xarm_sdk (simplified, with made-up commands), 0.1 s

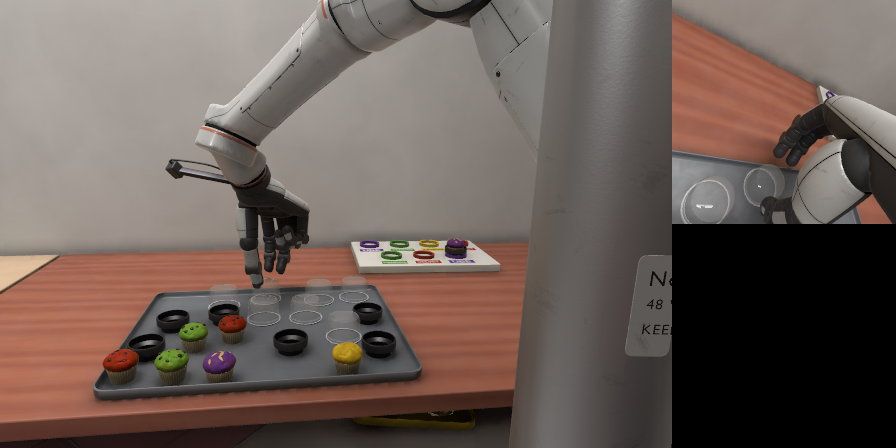R 607 400 865, 3 -2 -100, 96 -27 3, 54, tips 21 29 177, 34 104 178, 9 104 178, -14 57 94, -30 56 85. Base. Camera -215 249 1143, 97 2 -22, 3 -100 0
arm.set_servo_cartesian([607.5, 399.6, 865.2, 178.1, 0.5, 74.3])
arm.set_gripper_position(338)
arm.move_thumb(21.0, 28.6, 176.6)
arm.move_index(34.1, 104.0, 177.9)
arm.move_middle(9.2, 104.4, 177.8)
arm.move_ring(-13.9, 56.9, 93.7)
arm.move_little(-30.2, 55.5, 84.5)
base.move(0.0, 0.0, 0.0)

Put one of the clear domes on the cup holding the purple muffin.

arm.set_servo_cartesian([607.5, 399.9, 849.0, 178.1, 0.5, 74.3])
arm.set_gripper_position(340)
arm.move_thumb(21.1, 28.6, 176.6)
arm.move_index(34.1, 103.3, 177.8)
arm.move_middle(9.4, 104.0, 177.6)
arm.move_ring(-14.0, 57.1, 93.1)
arm.move_little(-29.8, 55.8, 84.4)
base.move(0.0, 0.1, 0.0)
